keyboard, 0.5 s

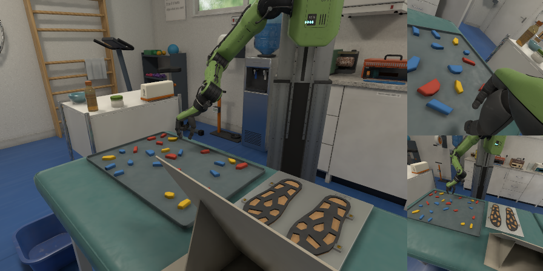R -84 386 992, -4 100 0, -98 -4 21, 13, tips 15 27 124, 15 67 125, 6 44 74, -10 40 66. Base. Camera 452, -1 36 93, 100 2 0

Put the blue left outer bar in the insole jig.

> d1 B 0 0 1.6
